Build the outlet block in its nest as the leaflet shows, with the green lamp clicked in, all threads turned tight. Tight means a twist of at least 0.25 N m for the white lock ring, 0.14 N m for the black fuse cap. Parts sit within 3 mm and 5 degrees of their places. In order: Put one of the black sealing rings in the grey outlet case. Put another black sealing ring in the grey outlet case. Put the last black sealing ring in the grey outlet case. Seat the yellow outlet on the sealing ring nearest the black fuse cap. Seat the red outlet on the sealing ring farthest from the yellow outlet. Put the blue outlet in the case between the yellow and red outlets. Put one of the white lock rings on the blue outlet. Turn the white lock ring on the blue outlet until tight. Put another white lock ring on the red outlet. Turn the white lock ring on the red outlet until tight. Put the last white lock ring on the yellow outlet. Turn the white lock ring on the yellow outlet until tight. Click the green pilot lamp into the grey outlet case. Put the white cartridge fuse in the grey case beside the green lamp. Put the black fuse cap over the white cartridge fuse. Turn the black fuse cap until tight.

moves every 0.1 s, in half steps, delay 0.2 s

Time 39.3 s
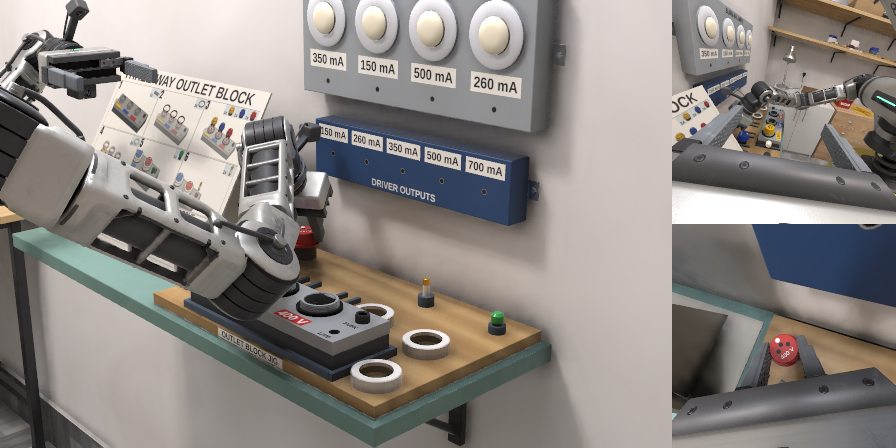C518 R484615585519578560595499470036e471592482 L418559587568507427427499432110e336601594

R509440425500532500500
R512464399499542502500
R515484381499550502500e523502433
R516496372500556500500e535478419
R514502366498556499500e543456414
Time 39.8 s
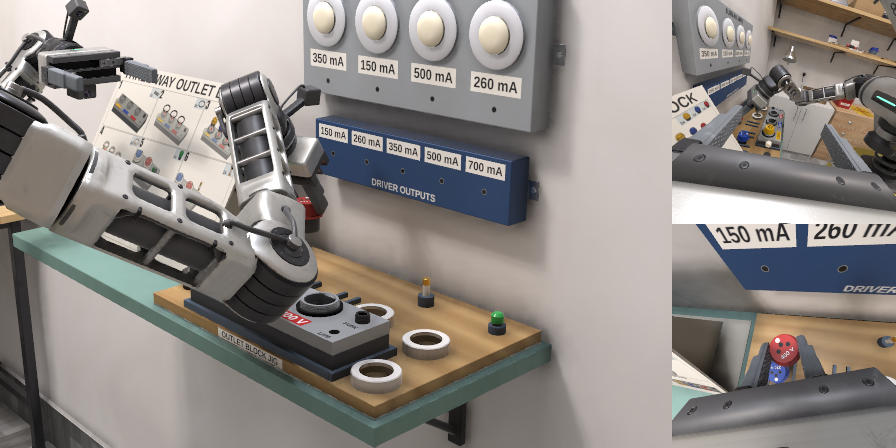C518 R486600562537578551581500441036e478590471 L418559587568507427427499432110e336601594

R515502365497556501500e542442416
R515502365499556502500e535436419
R511504372499554502500e527434426
R509506384497548501500e517440436
R508508411498538499500e508456452
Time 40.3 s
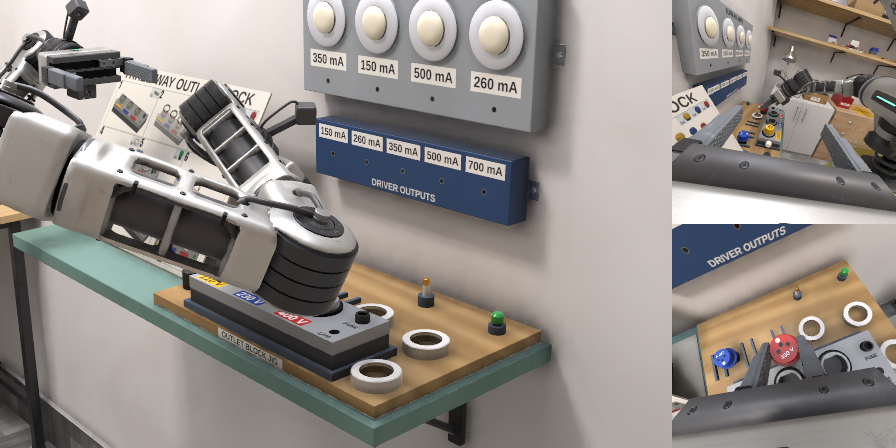C518 R490600530556577530546500411036e486579453 L418559587568507427427499432110e336601594

R505512446500524500500e503476470
R502510476499512502500e502492483
R500504491e500498496
Re501498498
R500502500
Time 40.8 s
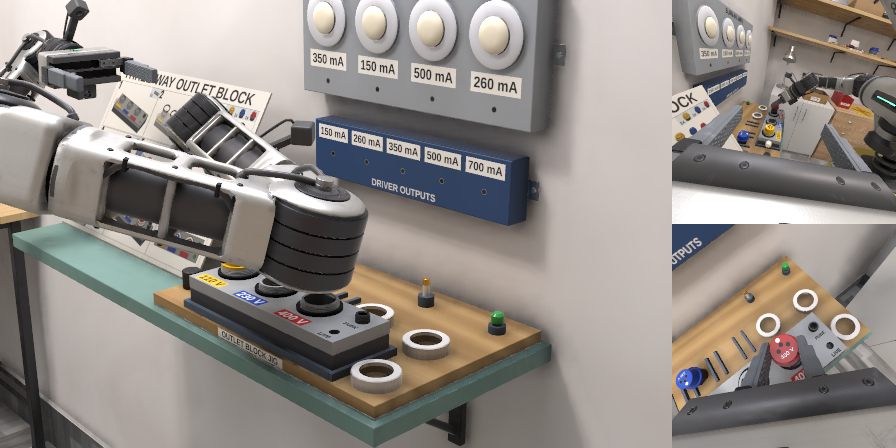C518 R491602514561578514523500403036e488569441 L418559587568507427427499432110e336601594

hold
R499502502
R499506502501498498500
R500510500e500494496
R500512500e502490496
R500510500e503490499
